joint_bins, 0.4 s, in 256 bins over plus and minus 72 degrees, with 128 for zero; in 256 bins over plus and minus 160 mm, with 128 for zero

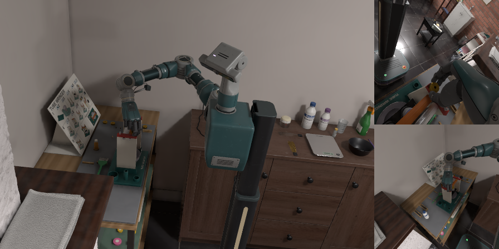R joints 100 63 -102 106 130 -78 -80, 420 -177 262, 0 0 -100, -46 89 0, 18, tips 15 30 124, 23 63 125, 6 64 125, -10 43 56, -22 42 51. Torso joints 714. Base. Camera 209 1233 1194, -1 -85 -52, -99 -5 10

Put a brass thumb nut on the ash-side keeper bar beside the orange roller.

127 128 128 128 128 128 128 8 127 128 128 128 128 128 128 129 128 128 128 128 128 128 128 128 128 128 128
